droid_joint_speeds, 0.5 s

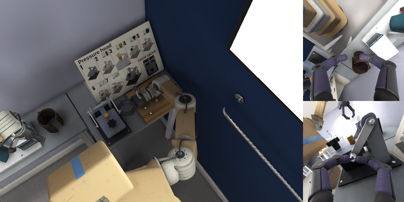R joints 66 37 -85 52 -53 79 135, 418 -167 902, -16 99 -1, 85 14 -50, 12, tips 0 -16 126, 0 13 126. L joints 134 23 -118 98 -75 36 35, 402 213 1023, 0 0 -100, 59 81 0, 27, tips 0 22 130, 0 -22 131. Torso joints 448. Base. Camera -76 -118 2080, 37 -17 -91, -42 -91 0

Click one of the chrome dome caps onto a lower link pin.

[0.10, 0.01, -0.26, -0.14, 0.11, 0.25, 0.01, 1.00, 0.000, 0.000, 0.000, 0.000, 0.000, 0.000, 0.00, -0.02, 0.00, -0.01, 0.00, 0.01, 0.01, 0.79, 0.000, 0.000, 0.000, 0.000, 0.000, 0.000, 0.000, 0.000, 0.001, 0.004]
